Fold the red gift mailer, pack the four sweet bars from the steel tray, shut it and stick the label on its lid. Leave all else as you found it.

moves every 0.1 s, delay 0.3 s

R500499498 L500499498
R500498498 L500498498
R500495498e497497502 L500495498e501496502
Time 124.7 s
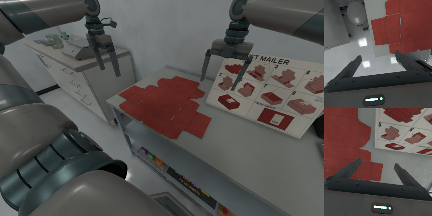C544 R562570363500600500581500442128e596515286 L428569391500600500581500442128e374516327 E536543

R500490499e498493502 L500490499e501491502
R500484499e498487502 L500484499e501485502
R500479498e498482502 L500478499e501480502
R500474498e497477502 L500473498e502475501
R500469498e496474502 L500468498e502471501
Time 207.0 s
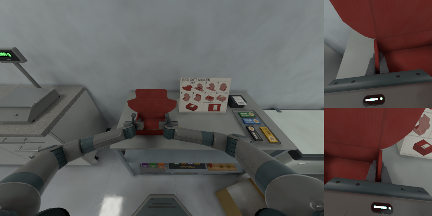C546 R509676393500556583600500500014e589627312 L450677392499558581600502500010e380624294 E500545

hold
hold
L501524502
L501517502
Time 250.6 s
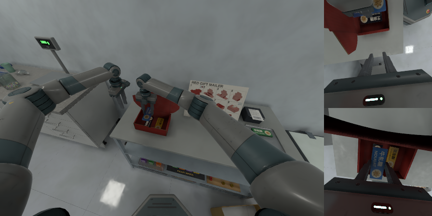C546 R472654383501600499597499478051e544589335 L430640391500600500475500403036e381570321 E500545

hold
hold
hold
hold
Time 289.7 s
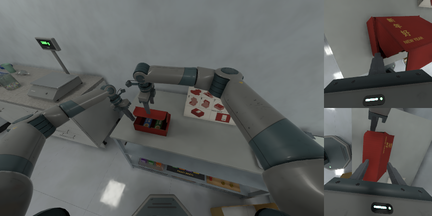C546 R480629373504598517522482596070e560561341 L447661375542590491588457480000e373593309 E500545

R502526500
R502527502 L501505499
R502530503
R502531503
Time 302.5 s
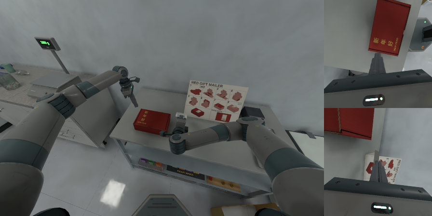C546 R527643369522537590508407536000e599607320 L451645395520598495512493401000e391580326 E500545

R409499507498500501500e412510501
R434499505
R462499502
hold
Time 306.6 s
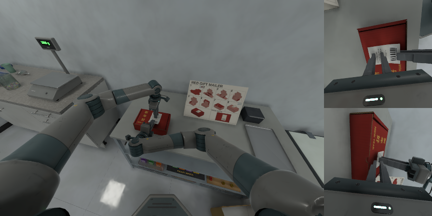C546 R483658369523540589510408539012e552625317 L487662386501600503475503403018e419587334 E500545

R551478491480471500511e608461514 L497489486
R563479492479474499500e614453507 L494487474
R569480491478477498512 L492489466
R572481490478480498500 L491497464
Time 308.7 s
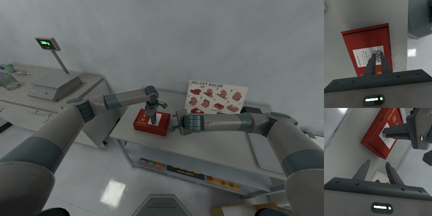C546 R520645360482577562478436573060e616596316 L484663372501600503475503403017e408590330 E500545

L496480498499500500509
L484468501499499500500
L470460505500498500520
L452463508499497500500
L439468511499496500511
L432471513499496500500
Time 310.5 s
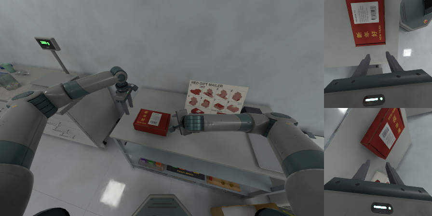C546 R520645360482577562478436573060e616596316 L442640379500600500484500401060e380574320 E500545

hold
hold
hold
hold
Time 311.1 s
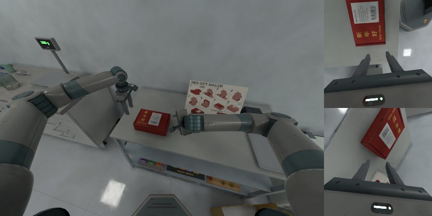C546 R520645360482577562478436573060e616596316 L442640379500600500484500401060e380574321 E500545

done
